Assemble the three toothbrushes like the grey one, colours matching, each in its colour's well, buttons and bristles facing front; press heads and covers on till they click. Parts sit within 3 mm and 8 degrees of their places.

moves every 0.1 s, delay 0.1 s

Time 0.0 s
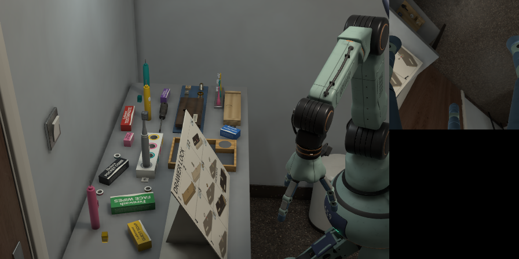C532 R564708510500600500526500404142t500418647i571541647m429541647e610625580

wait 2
R500501500e499497499
Re499493498
Re499489497
Re498487496
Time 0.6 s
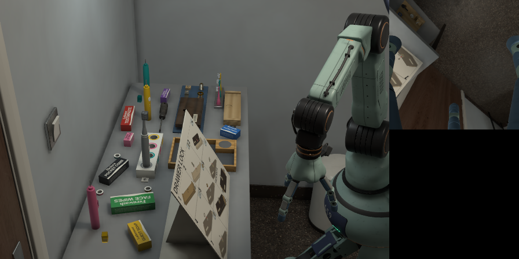C532 R564708510500600500526500404142t500418647i571541647m429541647e610622580

Re498484496
R500501500e497483495
Re497481494
Re496481494
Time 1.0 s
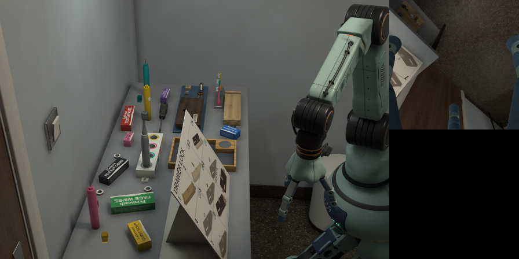C532 R564708510500600500526500404142t500418647i571541647m429541647e609615577

Re496480493
R501500501e496481493
Re496482493
Re496485494
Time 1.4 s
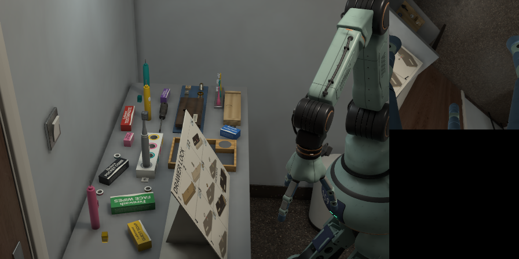C532 R564708510500600500526500404142t500418647i571541647m429541647e607607574

R500499500e497488495
Re498492496
hold
hold
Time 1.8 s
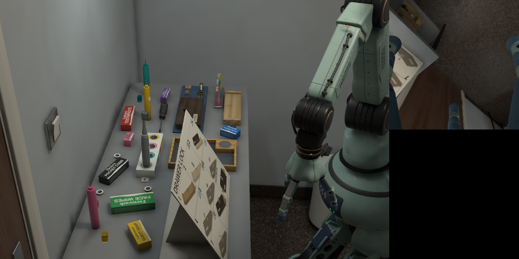C532 R564708510500600500526500404142t500418647i571541647m429541647e606603573

hold
hold
hold
hold
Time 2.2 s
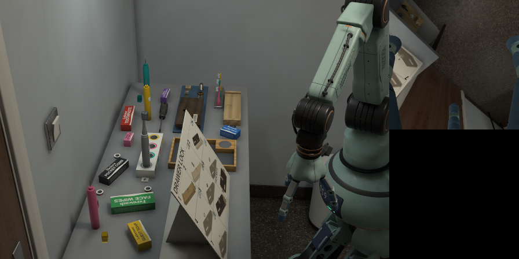C532 R564708510500600500526500404142t500418647i571541647m429541647e606603573

R492496506500502500500t500512500i490494500m510494500
R484491513500505500500
R475486521500508500500t500510499i491495499m509495499
R467483527500511500500t500507499i491495499m509495499
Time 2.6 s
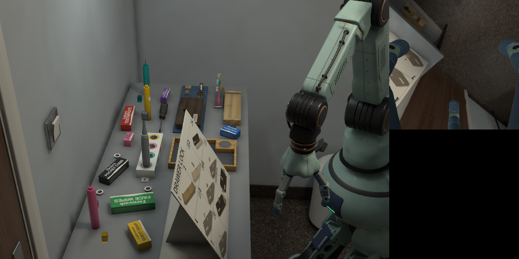C532 R558705515500600500520500402123t500430647i560535647m440535647e606603575

R460480531500514500500t500506500i490495500m510495500
R458478533501516500500t500505500i490494500m510494500
R457477535501517500500t500506500i489494500m511494500
R458479534501517500500t500507500i490494500m510494500
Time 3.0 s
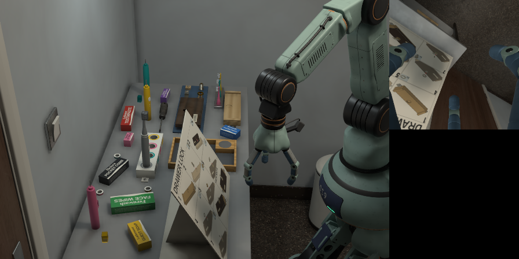C532 R540695530500600499497499400100t500438647i548528647m452528647e604602579

R460480532501515501500t500508500i490494500m510494500
R466482528501512501500t500509500i490494500m510494500
R474486521501508500500t500509500i490494500m510494500
R482492514500505500500t500509500i490494500m510494500
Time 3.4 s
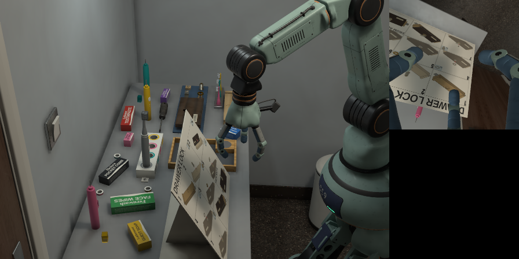C532 R525688542501600500478500402074t500449647i536521647m464521647e599604580

R491496507t500511500i490494500m510494500
Rt500512500i490494500m510494500
Rt500512500i495497500m505497500
Rt500512500i496498500m504498500
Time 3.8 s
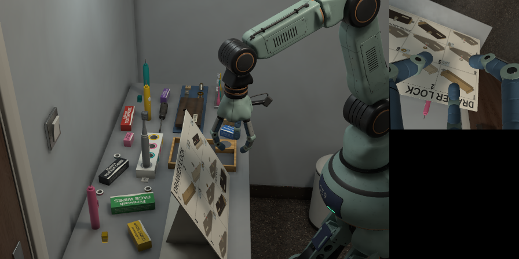C532 R523687544500600499476500403048t500463647i525515647m475515647e598604580

Rt500501499i498499499m503499499
Rt500511496i483490493m517490493
Rt500505500i499500500m501500500
Rt500513497i487492494m513492494 B501498499
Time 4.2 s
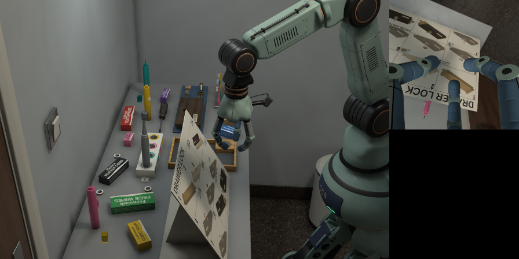C532 R523687544500600500476500403026t500473645i516509644m484509644e598604580

Rt500499502i507504503m492504503 B502495497
B503492495
B503488494
Rt500499501 B504484492
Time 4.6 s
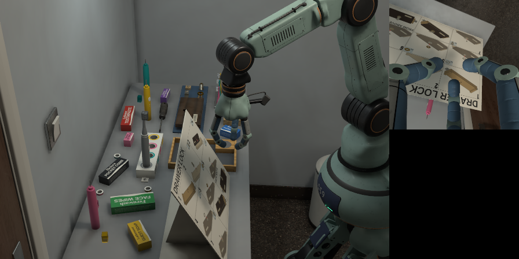C532 R520687548500600500475500403035t500473646i522512646m478512646e596604583

B506481490
Ri501501500 B507478488
B508475487
B509473486
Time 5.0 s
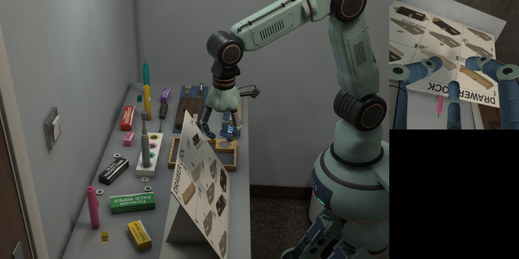C532 R514687560500600500472500404037t500473647i523513646m477513646e591604593

B509471485
B510468483
B510466482
B510464481
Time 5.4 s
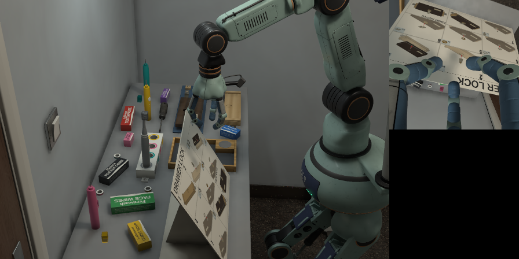C532 R504687578500600500467500406038t500473647i523514646m477513646e583604607

B511463480
B512462480
B512462480
B512462480
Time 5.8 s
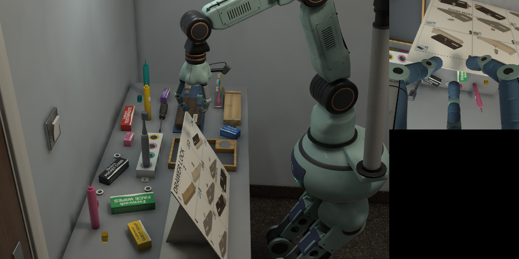C532 R495687600500600499461500408038t500473647i523514646m477513646e575604624

B512461479
B511461479
B511462480
B511464481
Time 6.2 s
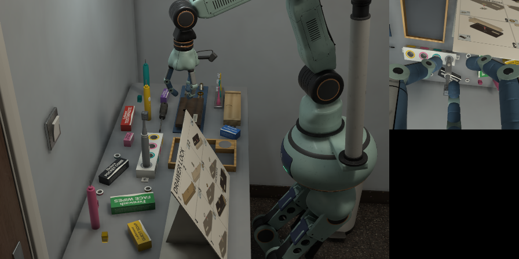C532 R486687623500600499455500410038t500473647i523514646m477513646e568604642

B511464481
B510467482
B510468483
B509470484
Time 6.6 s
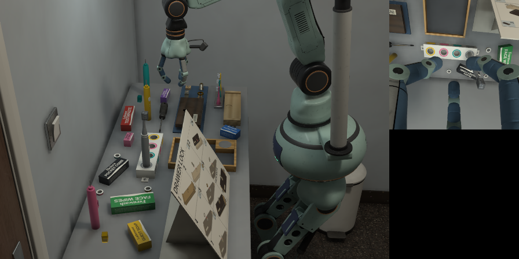C532 R480687644500600499450500413038t500473647i523514646m477513646e562604658

B508473486
B507476487
B507479489
B506482490
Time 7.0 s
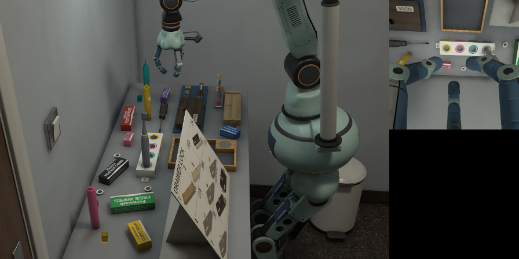C532 R476687660500600499447500415038t500473647i523514646m477513646e559604670

B505485492
B504488494
B503492496
B501495497
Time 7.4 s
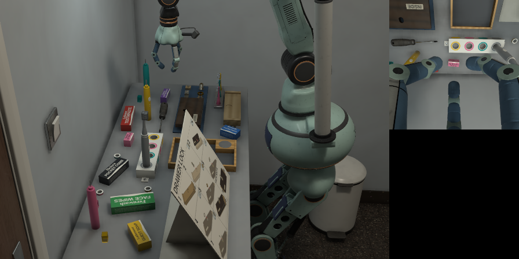C532 R474687668500600499445500416038t500473647i523514646m477513646e557604676

hold
hold
hold
hold
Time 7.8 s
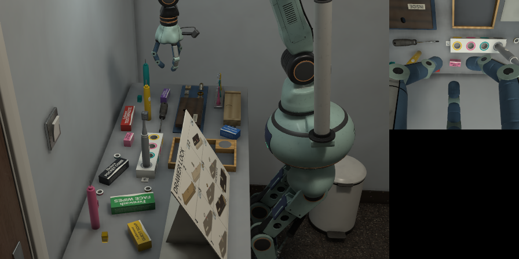C532 R474687668500600500445500416038t500473647i523514646m477513646e558604677

hold
hold
hold
R495505508500502500500
R489511517500505500500
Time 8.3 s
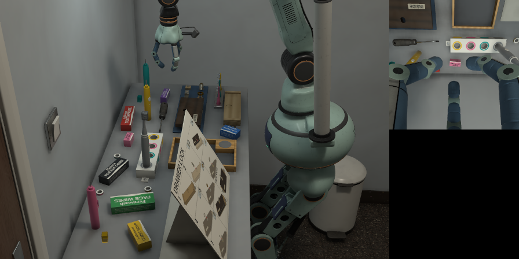C532 R473687669500600500444500417038t500473647i523514646m477513646e557604677

R483517528500508500500
R478521536500511500500
R474526542500515500500
R472528545500517500500
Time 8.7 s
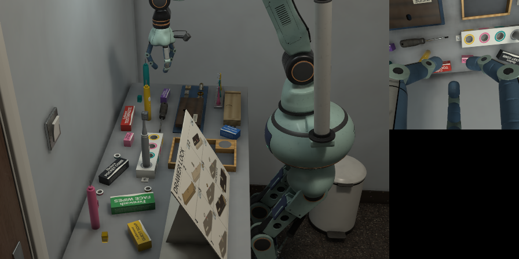C532 R463698686501600499429500430038t500473647i523514646m477513646e546609681

R472529546501517500500
R472529545501517501500
R473529543501516501500
R476528539501513501500
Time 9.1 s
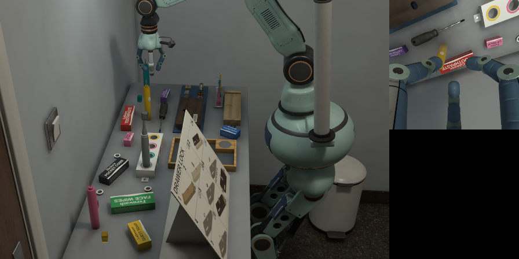C532 R452709704501600499415500447038t500473647i523514646m477513646e532619688

R482524528501510501500
R489518518500507501500
R495510509
hold
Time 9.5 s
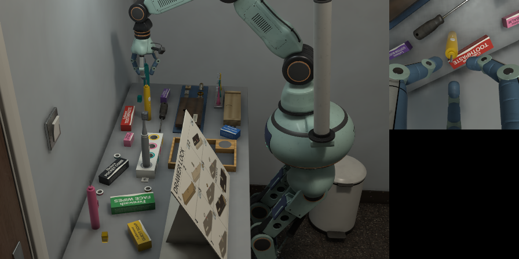C532 R446717713500600499410499456038t500473647i523514646m477513646e525626693

R500500500501500500500
hold
hold
R501509499500501500500
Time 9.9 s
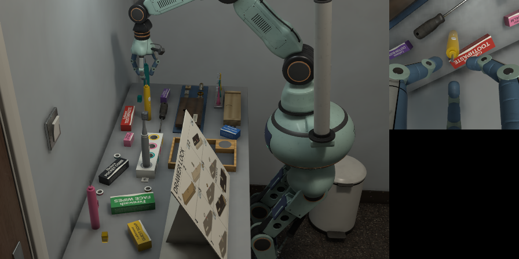C532 R446717713500600500410500457038t500473647i523514646m477513646e525626693

R502520499
R502528500500501500500
R501530500500502500500
R501527500
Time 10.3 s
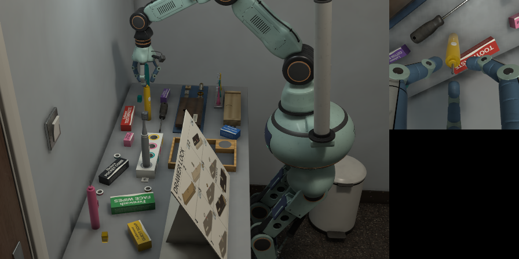C532 R447729713500600500409500459038t500473647i523514646m477513646e522628693

R500522500
R500517500
R500511500
R500506500
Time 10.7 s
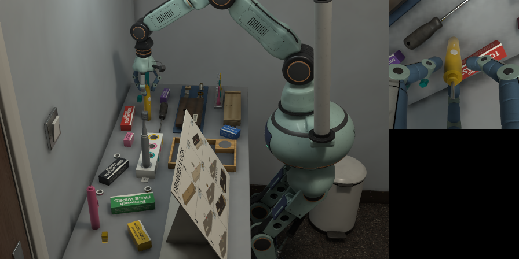C532 R447735713500600500409500459038t500473647i523514646m477513646e520631694

R500502500
hold
hold
Rt500505500i496498500m504498500
hold
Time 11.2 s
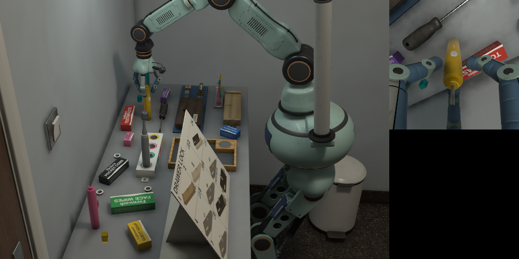C532 R447736713500600500409500459036t500474647i523513646m477513647e520631694

Rt500506500i496497500m504498500
Rt500505500i496497500m504498500
Rt500506500i496497500m504498500
Rt500506500i496498500m504498500
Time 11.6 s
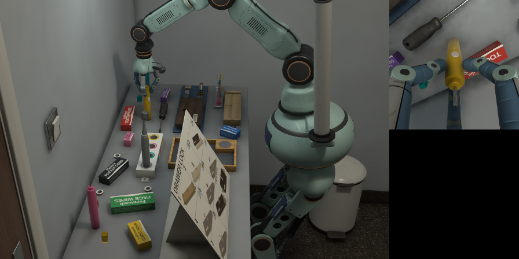C532 R447736713500600500409500459024t500482647i518510647m482510647e520631694

Rt500500499i499500500m504498500
Rt500508497i491494496m509495496
Rt500524487i472483481m527484481
Rt500531480i464479470m534480471
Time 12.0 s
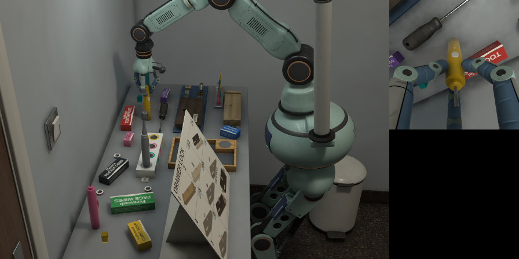C532 R447736713500600500409500459018t500485646i516509646m486509646e520631694

R500494499500499500500t500529481i465480471m533480472
R501484497500498500500m532480473
R503476488500494500500t500527482
R505473473500489500500
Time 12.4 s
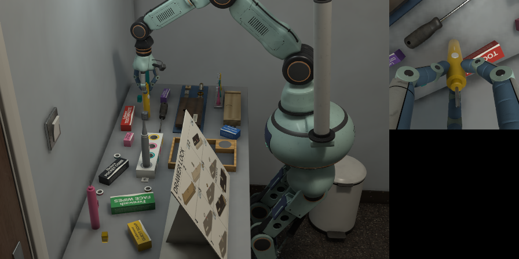C532 R448729709500600500412500453017t500486646i516509646m486509645e522628692

R508473458500484500500t500530479i461478466m535478468
R511476447500479500500t500533475i459476459m538476462
R513480441500477500500t500536472i456475454m541474457
R513483439500476500500
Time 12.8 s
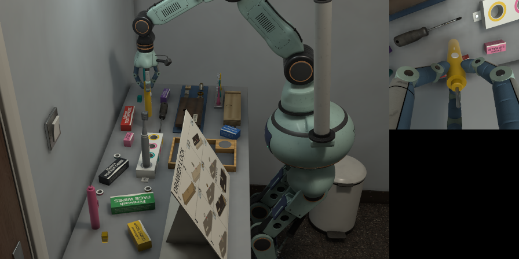C532 R452720688500600500428500431017t500486645i516509646m486509645e530620682

R512488443499478500500
R510495451499483499500
R507504464500488499500
R503512480500493500500
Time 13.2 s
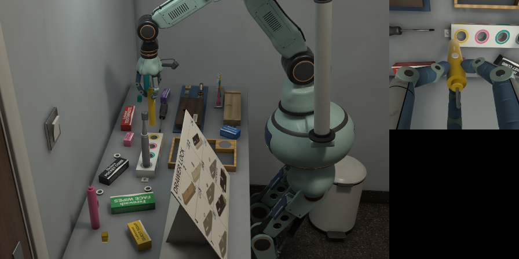C532 R457718667500600501449501414017t500486645i516510646m486509645e534617674

R502512493499497500500
R501506498
hold
hold
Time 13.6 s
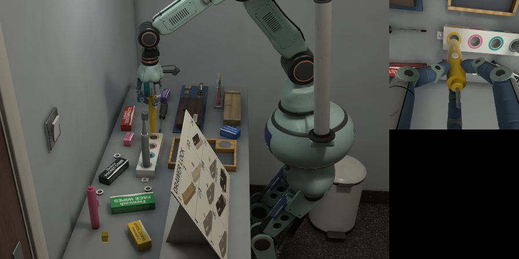C532 R457721665500600500452500413017t500486645i516510646m486509645e533618674

R500505501499505499500
R499510503498509498500
R499512503498508499500
R500512501498505500500
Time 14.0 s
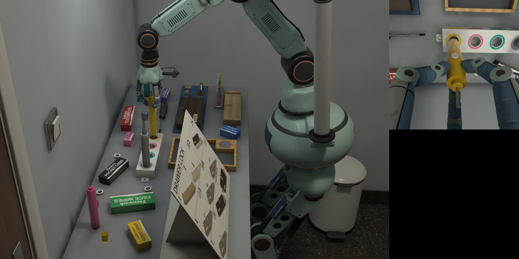C532 R457724666502600498444499417017t500486645i516510646m486509645e531619674

R501511500499503500500
R500509500
R500511500
R500513500
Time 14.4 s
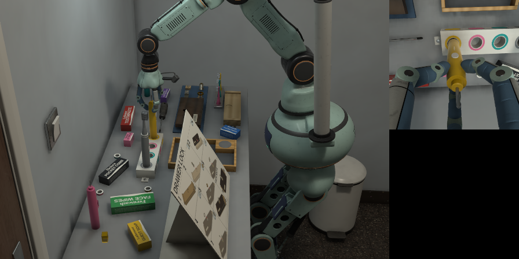C532 R457730666501600497442498419017t500486645i516510646m486509645e529621674

R500512500
R500510500
R500507500
R500504500
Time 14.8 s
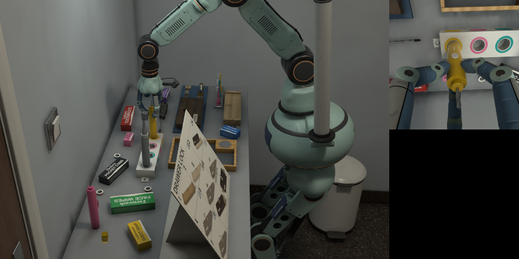C532 R457734666501600497442498419017t500486645i516510646m486509645e527623674

R500502500
hold
Rt501535473i456475453
hold
Rt501528482i463479468m534478471
Rt500510495i485491492m514491493
Rt500499500i501500500m499500500
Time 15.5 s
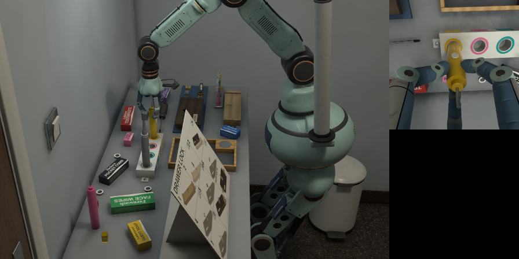C532 R457734666501600497442498419018t500485646i516510646m486510646e527623674

Rt500497500i502502500m498501500
Rt500496500i503503500m496502500
Rt500490500i506504500m492504500
Ri506503500m492504500
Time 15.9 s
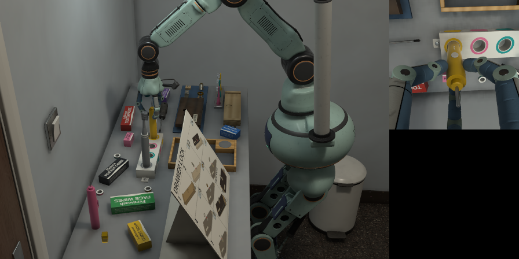C532 R457734666501600497442498419029t500479646i520512647m481512646e527623674

Ri503501500m495502500
R500498500
R500488500
R500475500500501500500
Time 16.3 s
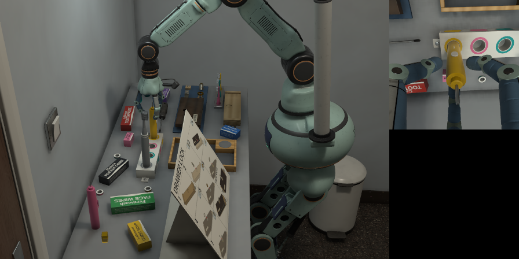C532 R457732666501600497442498419038t500473646i524514647m476514646e528622674

R500460500500505500500
R500450501500511500500
R498452510500523500500
R497461521500535499500m500500501
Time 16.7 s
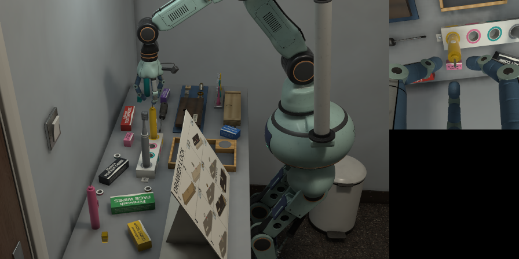C532 R457713667500600497427498432038t500473646i524514647m476514646e535616676

R495474531500540499500
R493485537501542499500
R493492539501543500500
R494497538501543500500
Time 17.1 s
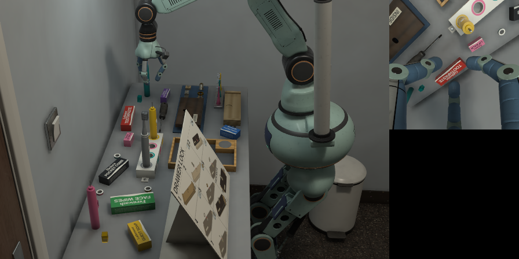C532 R454704684499600497400499496038t500473646i524514647m476514647e537615681

R495500537501544500500
R494502536501544499500
R494503535501544499500
R494504534501543500500
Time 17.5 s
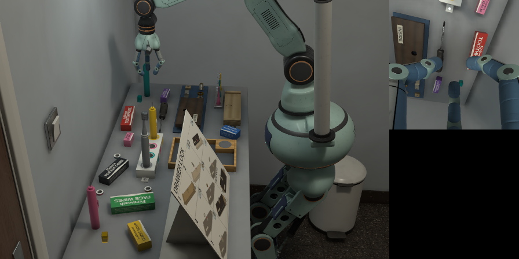C532 R451705700499600499419500559038t500473646i524514647m476514647e534617686

R495504533501543500500
R495504534500543500500
R495504534500544500500
R495504533501543499500
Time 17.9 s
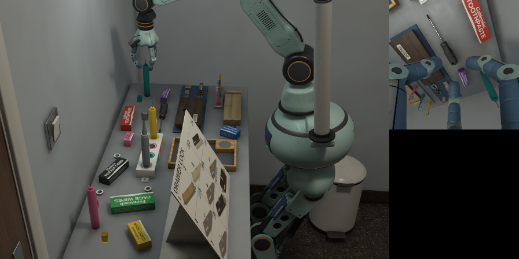C532 R449707713498600499464500593038t500473646i524514647m476514647e531621692

R494504534501544499500
R494504534501543500500
R495504534500543500500
R494504534500543500500
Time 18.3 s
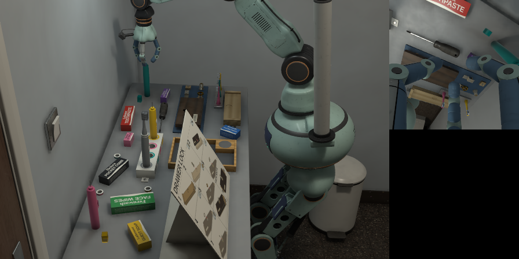C532 R447708730499600500537500593038t500473646i524514647m476514647e526626699

R494504536500544500500
R494505537501544500500
R494505538501543500500
R494506539500543500500
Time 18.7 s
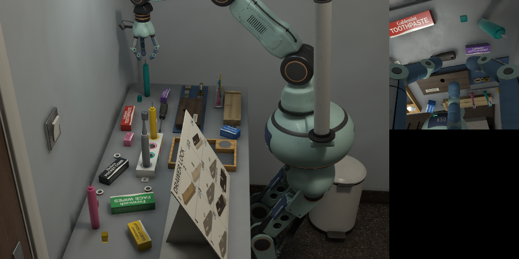C532 R444710745500600500582500557038t500473646i524514647m476514647e521635707

R494507540500541500500
R494509539500539500500
R495510532500532500500
R496510523500523500500
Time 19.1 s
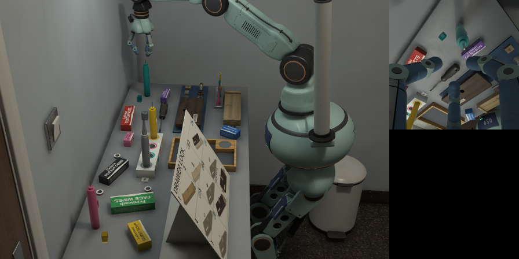C532 R442714761500600499600500503038t500473646i524514647m476514647e517648717

R497506512501512500500
hold
hold
hold
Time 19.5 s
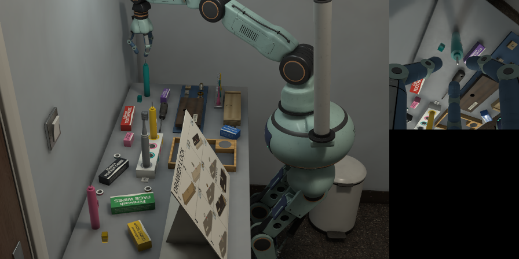C532 R441715764500600500600500492038t500473646i524514647m476514647e515652719

R500489500
R500478500500497500500
R500478500500485500500
R500485500499472500500
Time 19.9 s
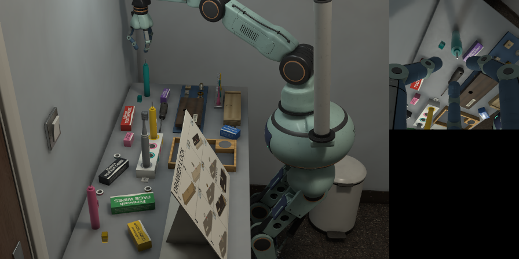C532 R441708764500600500600500502038t500473646i524514647m476514647e515652719

R500489501499464500500
R500492501500460500500
R501493500500458500500
R500493499500458500500
